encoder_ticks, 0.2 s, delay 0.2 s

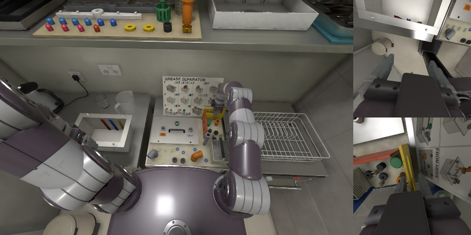R joints 7 74 7 52 0 47 -96, 594 -253 78, 0 0 -100, 100 -1 0, 34. L joints 54 0 10 130 1 39 -54, 218 399 324, 1 0 -100, 0 -100 0, 94. Torso joints 903. Base. Camera 14 2 867, 55 2 -83, 3 -100 0
2127,2889,2125,2645,2051,2582,951,34,2660,2051,2162,3531,2056,2495,1430,94,903,0,0,2048

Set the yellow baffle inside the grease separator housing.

2127,2888,2125,2645,2050,2583,952,0,2660,2052,2162,3531,2056,2495,1430,94,903,0,0,2048
